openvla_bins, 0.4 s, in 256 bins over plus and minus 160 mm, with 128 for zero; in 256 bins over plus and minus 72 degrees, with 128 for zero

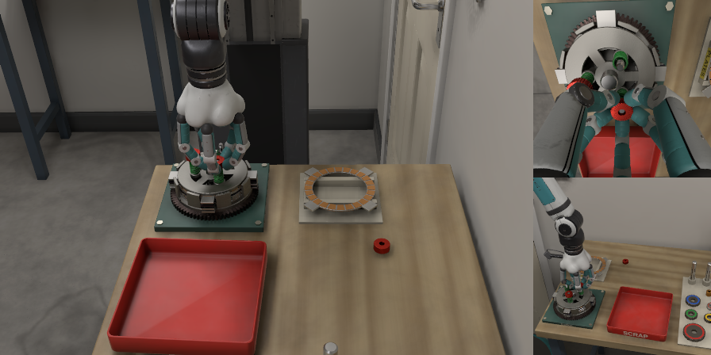R -82 -29 1071, 5 80 59, 51 49 -71, 20, tips 0 -18 145, 17 -6 146, 10 14 146, -10 14 146, -17 -5 146. Base. Camera 1562, -5 -80 -59

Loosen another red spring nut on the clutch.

128 128 127 124 64 80 8 128 128 128 128 128 128 128 128 128 128 128 128 128 128 128 128 128 128
